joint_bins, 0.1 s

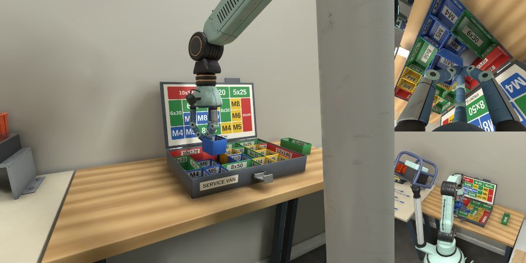R joints -14 1 111 -2 59 7, 369 96 118, -4 0 -100, 99 14 -4, 0, tips 0 -9 146, 5 4 146, -5 4 146. Torso joints 162. Base. Camera -134 351 268, 89 -40 -23, -41 -91 0

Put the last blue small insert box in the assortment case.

133 128 131 130 124 130 35 128 128 128 128 128 128 128 128 128 128 128 128 128
